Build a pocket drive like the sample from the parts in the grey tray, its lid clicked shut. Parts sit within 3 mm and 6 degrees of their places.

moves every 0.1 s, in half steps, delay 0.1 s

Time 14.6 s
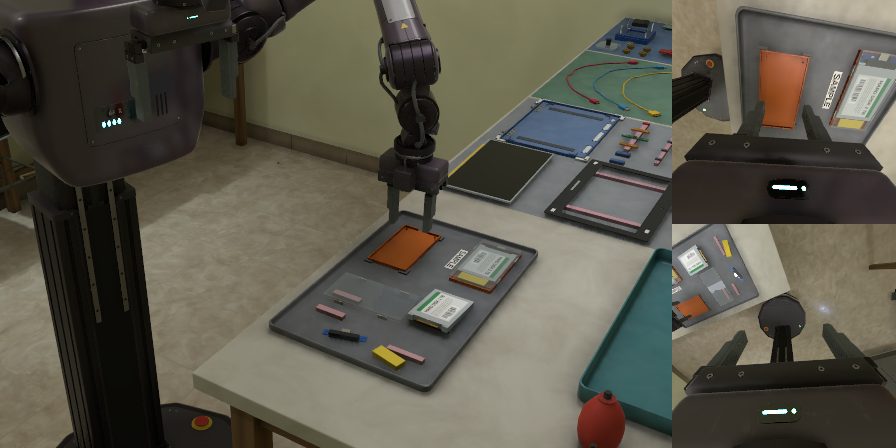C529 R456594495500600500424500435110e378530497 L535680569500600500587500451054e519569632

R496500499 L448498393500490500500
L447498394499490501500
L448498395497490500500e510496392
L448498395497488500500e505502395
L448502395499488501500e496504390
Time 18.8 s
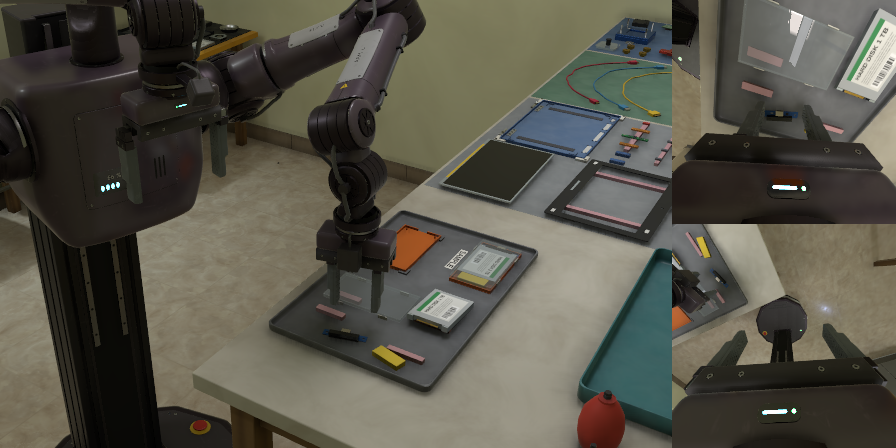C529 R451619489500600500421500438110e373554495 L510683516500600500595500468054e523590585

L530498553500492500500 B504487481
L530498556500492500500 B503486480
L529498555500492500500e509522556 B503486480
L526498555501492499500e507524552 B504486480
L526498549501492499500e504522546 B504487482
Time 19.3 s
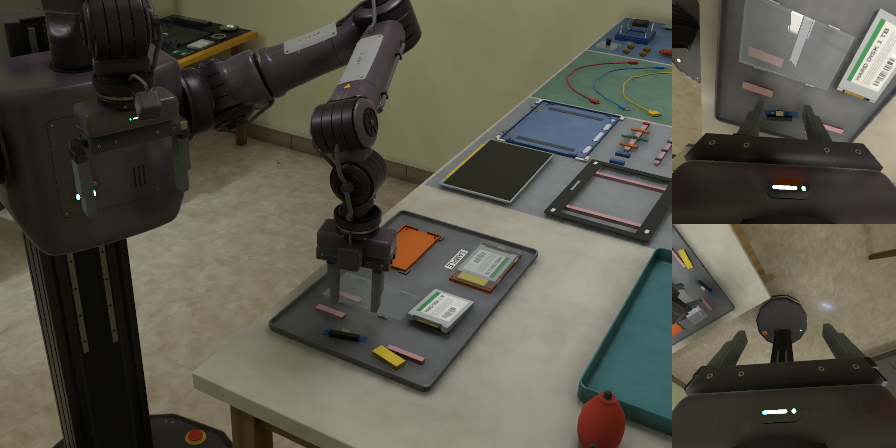C529 R439619480500600500417500444110e363554491 L510683516500600499595500468054e523594587

L524500542500494500500 B503488484
L521500537500496500500 B502490486
L516498533501496499500 B502493489
L510498522501496499500 B501495492
L505498512 B501497496
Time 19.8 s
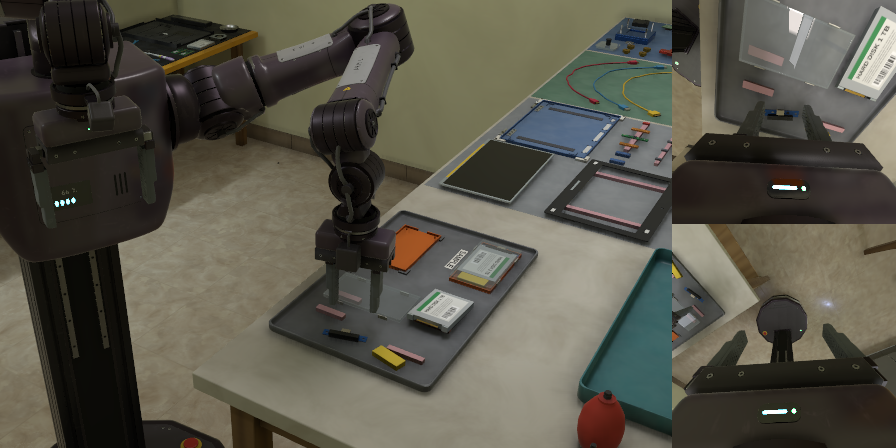C529 R431619473500600500414500449110e355554489 L510683516500600500595500468054e521599587

hold
hold
hold
hold
hold
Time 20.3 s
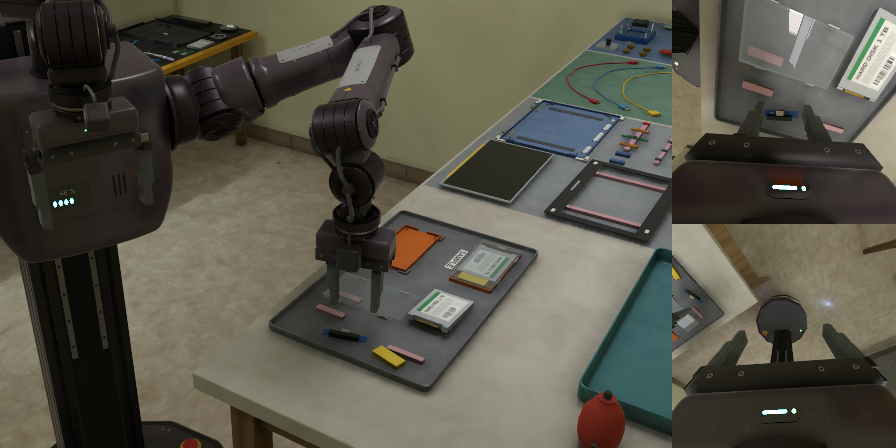C529 R430619473500600500414500449110e354554489 L510683516500600500595500468054e520600587

L494502495
L491506489e497484482
L489510482500498500500e494474473
L487514478e492472466
L486514477500498500500e492472464
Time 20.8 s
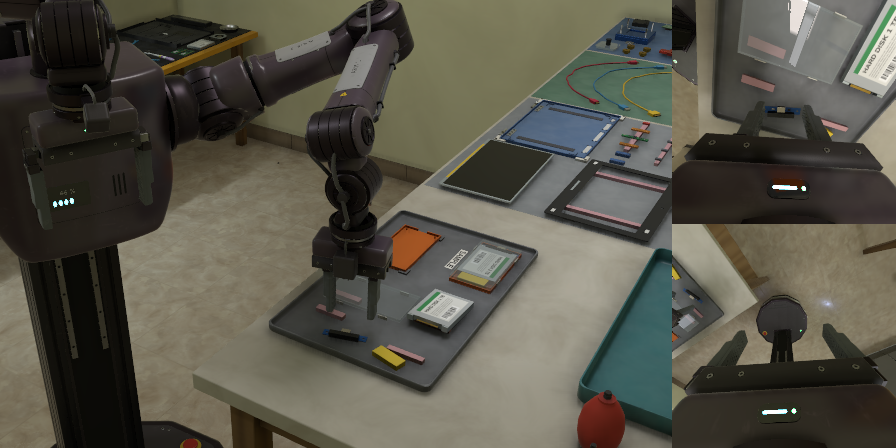C529 R430619473500600500414500449110e353554489 L508685513500600500595500469054e520597583

L486512477e495480466
L489516482499498499500
L491520489
L494514495
L497508500
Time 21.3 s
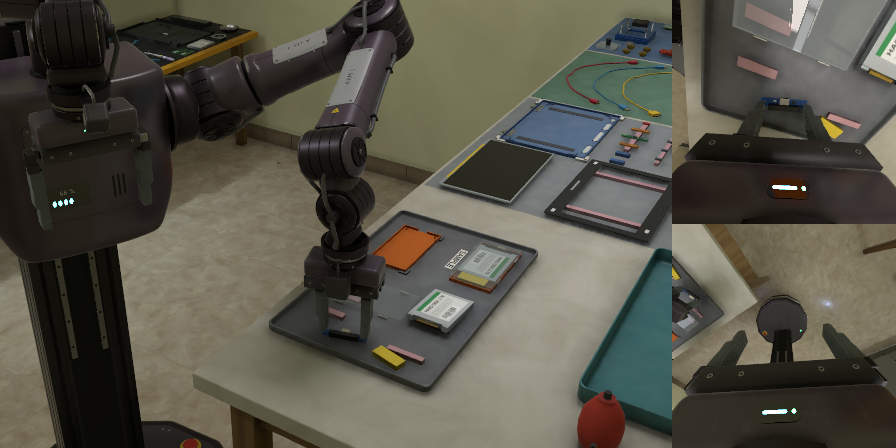C529 R430619473500600500414500449110e353554489 L506690508500600500595500470054e519593576

hold
hold
hold
L499498499500500500482
hold
L497498500
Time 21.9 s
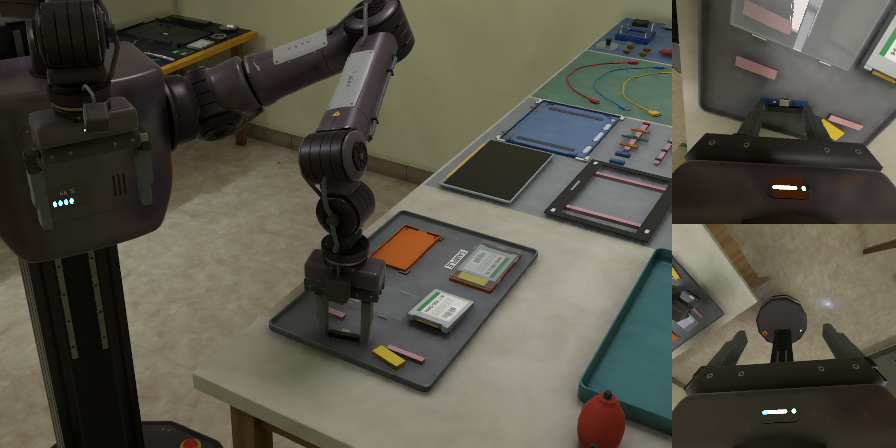C529 R430619473500600500414500449110e353554489 L506691507500600500595500470054e519593575

hold
hold
hold
L499494501
L499484501
